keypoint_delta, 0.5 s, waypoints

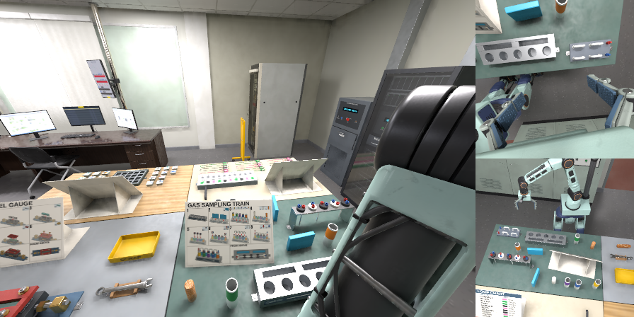R 464 460 297, 0 100 0, 95 0 31, 138. Base. Head -18 27. Camera 791, 0 45 89, 100 0 0

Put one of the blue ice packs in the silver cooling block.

R500499499500501501500501501 B511485504
